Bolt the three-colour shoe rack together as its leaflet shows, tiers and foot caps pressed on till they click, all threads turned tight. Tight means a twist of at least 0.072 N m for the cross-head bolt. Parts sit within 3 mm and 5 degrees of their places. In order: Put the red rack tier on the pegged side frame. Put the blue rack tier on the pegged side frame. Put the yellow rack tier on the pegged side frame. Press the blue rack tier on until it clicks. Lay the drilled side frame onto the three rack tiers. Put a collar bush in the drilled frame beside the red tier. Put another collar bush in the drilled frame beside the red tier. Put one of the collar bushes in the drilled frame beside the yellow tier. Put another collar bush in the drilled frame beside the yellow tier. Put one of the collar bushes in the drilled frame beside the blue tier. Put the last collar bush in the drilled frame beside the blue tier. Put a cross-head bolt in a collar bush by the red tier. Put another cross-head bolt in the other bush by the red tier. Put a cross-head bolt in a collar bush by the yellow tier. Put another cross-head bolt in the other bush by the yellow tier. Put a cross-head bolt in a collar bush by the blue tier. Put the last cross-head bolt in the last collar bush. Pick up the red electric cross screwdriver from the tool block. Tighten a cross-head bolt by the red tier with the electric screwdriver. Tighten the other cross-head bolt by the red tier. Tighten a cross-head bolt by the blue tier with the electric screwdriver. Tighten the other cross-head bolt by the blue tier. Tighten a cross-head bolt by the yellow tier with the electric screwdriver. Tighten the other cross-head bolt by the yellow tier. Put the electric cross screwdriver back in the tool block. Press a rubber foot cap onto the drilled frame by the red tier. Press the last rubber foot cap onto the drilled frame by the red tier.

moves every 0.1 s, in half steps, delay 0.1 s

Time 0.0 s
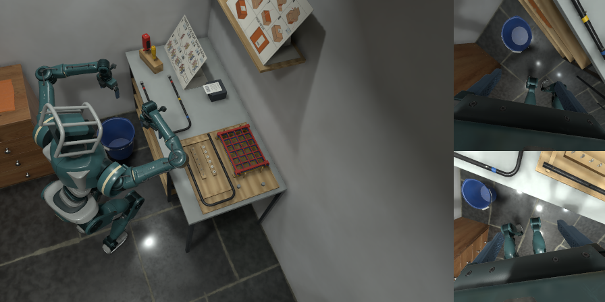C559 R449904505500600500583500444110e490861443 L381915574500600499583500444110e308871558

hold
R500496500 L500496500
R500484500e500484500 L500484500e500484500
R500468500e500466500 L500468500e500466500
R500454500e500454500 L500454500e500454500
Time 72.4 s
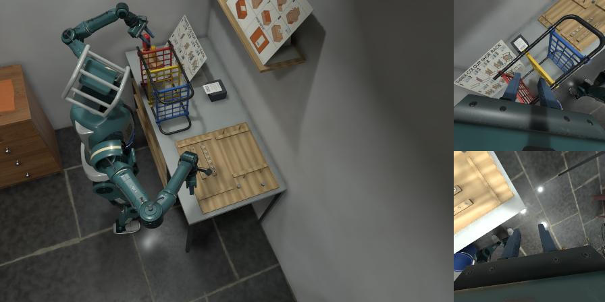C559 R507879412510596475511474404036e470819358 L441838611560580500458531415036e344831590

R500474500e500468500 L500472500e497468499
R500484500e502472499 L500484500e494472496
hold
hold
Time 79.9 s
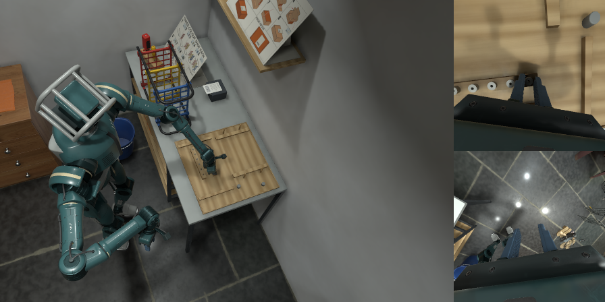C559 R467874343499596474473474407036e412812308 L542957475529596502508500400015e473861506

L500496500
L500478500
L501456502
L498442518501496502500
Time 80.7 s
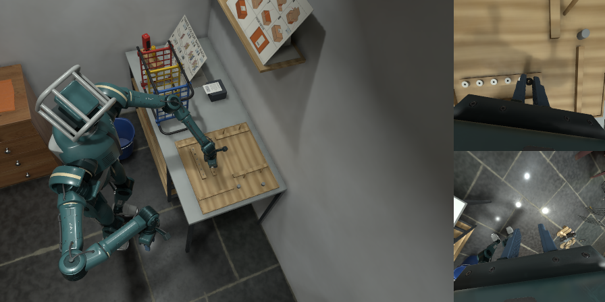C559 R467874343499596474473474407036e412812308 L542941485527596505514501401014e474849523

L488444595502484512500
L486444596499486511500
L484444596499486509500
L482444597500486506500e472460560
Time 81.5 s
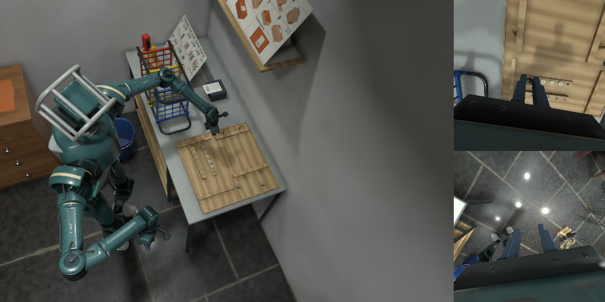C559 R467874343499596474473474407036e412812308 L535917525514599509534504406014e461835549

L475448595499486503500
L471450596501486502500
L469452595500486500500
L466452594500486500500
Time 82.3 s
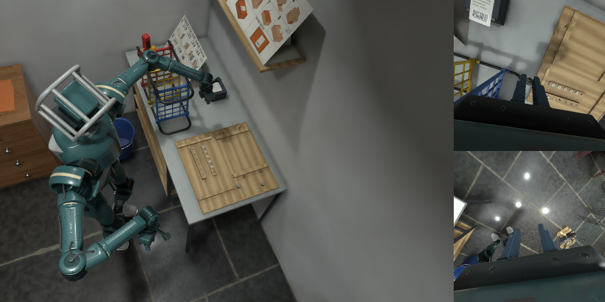C559 R467874343499596474473474407036e412812308 L523898563511599510551503414014e443827564

L453458592500484500500
L451458593502484499500
L449460591502486499500
L446462590502486499500
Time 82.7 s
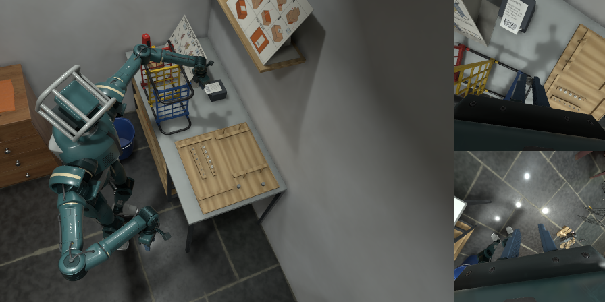C559 R467874343499596474473474407036e412812308 L513889582511599511561502421014e432824569

L446464590500484500500
L446464590500484500500
L444464591502486499500
L442466589504486499500
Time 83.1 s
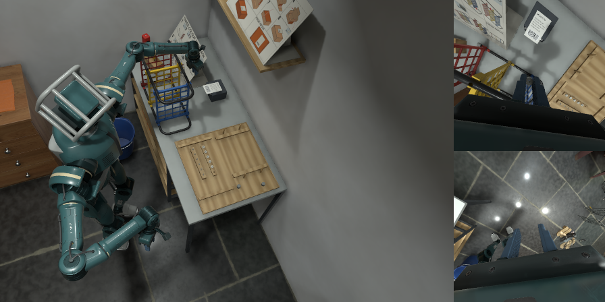C559 R467874343499596474473474407036e412812308 L501880604510599513570502429014e423823572

L442466589504484499500
L439466588503482497500
L439468588505482496500
L435470588507482496500
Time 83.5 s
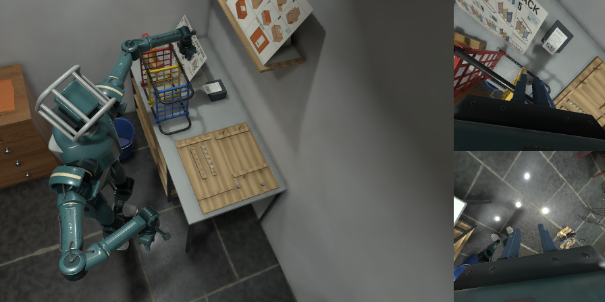C559 R467874343499596474473474407036e412812308 L488872622511598516578502437014e418823573

L432472586506482494500
L429480583506482494500
L427488577506482494500
L433502565506484494500
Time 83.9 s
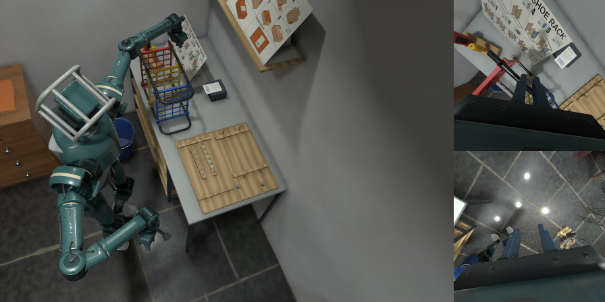C559 R467874343499596474473474407036e412812308 L475867638512597520584501446014e416822573

L445514550507488496500
L468526530506492498500
L487532513
L499522503
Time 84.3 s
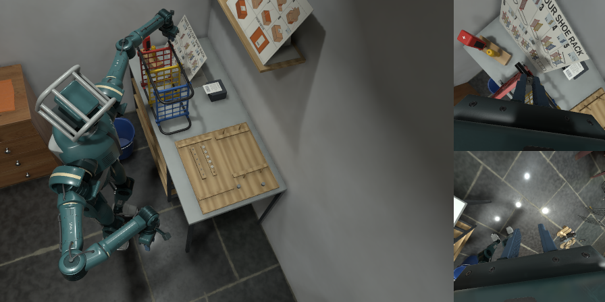C559 R466874343499596474473474407036e412812308 L464871649513596526589500455014e413823573

hold
hold
hold
hold
hold
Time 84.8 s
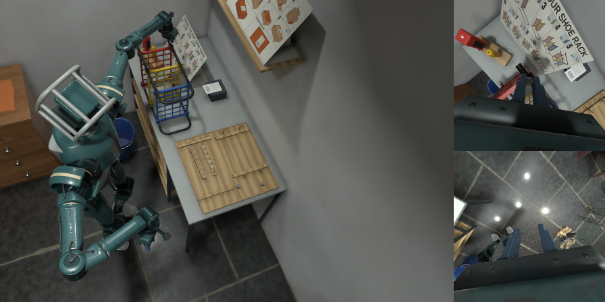C559 R467874343499596474473474407036e412812308 L464873649513596526589500455014e413823573

L503500501
hold
hold
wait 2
L500502500
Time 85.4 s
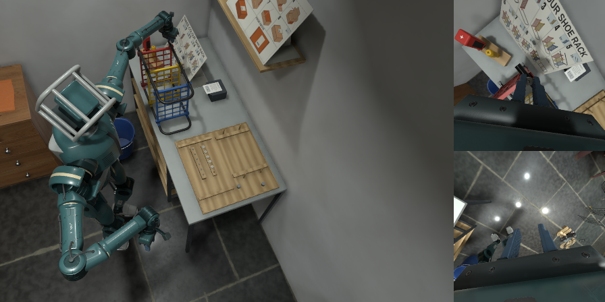C559 R467874343499596474473474407036e412812308 L464873650513596526589500455014e414823573

L500510500
L500516500
L499516498
L499514498
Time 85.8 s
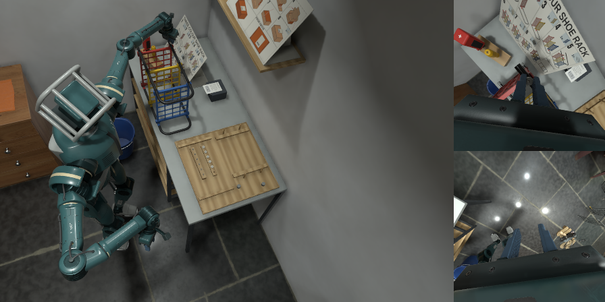C559 R467874343499596474473474407036e412812308 L464875650513596526589500455014e413823573

L500512500
L500512500
L500510500
hold
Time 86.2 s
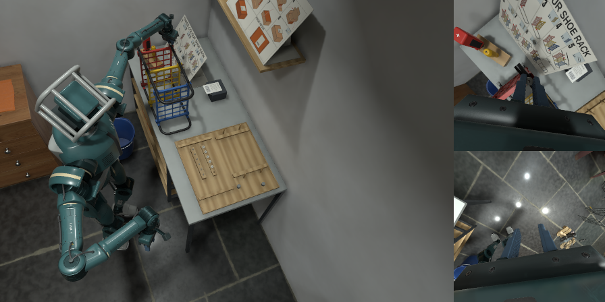C559 R466874343499596474473475407036e412812308 L464876649514595527589500455014e413823573

hold
L500500500
L501494502
hold
L499500498
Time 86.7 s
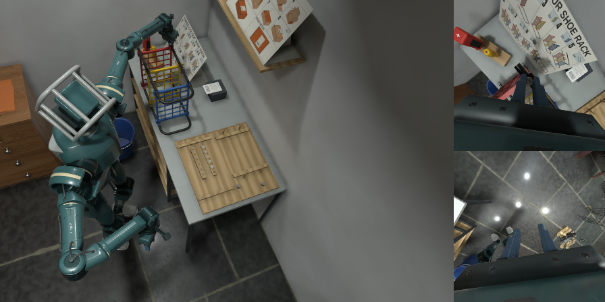C559 R467874343499596474473474407036e412812308 L464876650513596526589500455014e413823573

L499508498
L500514500
hold
hold
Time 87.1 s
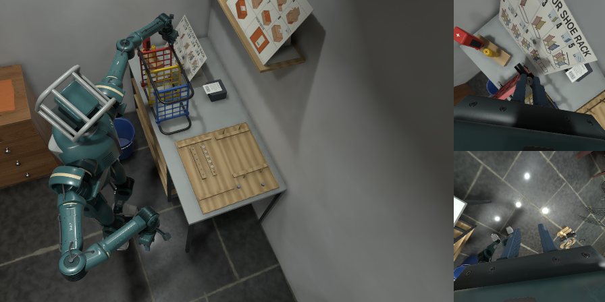C559 R466874343499596474473475407036e412812308 L464876649514595526589500455014e413823573

hold
L501500502
L501494502
hold
L500500500
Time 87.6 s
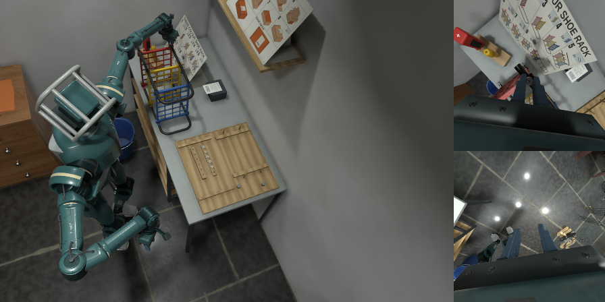C559 R467874343499596474473474407036e412812308 L464876650513596526589500455014e414823573

L500508500
L500514500
hold
hold
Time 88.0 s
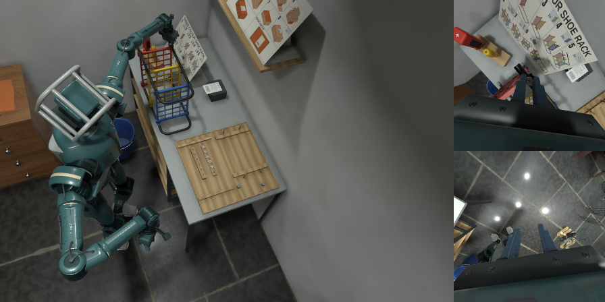C559 R467874343499596474473474407036e412812308 L464877650513596526589500455014e414823573

hold
hold
L497508499
hold
hold
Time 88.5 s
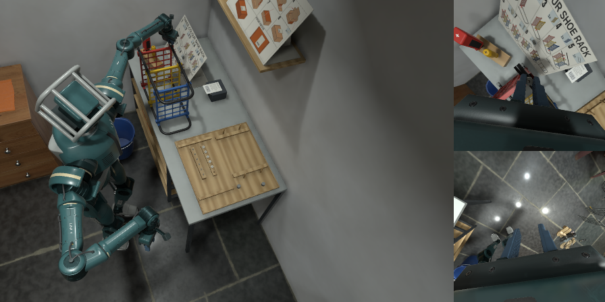C559 R466874343499596474473474407036e412812308 L464877650514595527589500455014e413823573

L496508499
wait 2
L497498499
L497490499
L503492501
